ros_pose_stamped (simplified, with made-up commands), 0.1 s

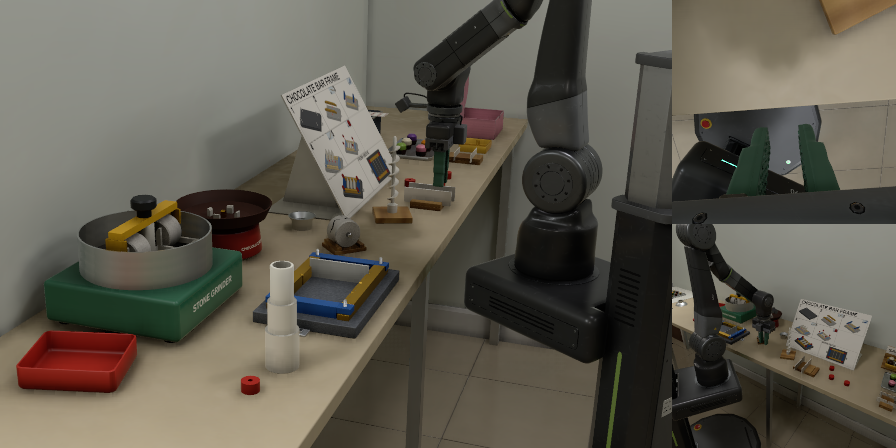R 331 40 124, 0 1 -100, 55 -83 -1, 22. Base. Camera -958 1314 639, 75 -58 -32, -61 -79 1
pose: {position: {x: 0.3305, y: 0.0403, z: 0.1244}, orientation: {x: -0.957, y: -0.289, z: -0.001, w: 0.005}}
gripper: {position: 0.0220}
base: {forward: 0.0000, left: 0.0000, turn_left: 0.000}

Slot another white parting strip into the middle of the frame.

pose: {position: {x: 0.3606, y: -0.0069, z: 0.1218}, orientation: {x: -0.957, y: -0.290, z: -0.001, w: -0.001}}
base: {forward: 0.0001, left: 0.0000, turn_left: 0.000}
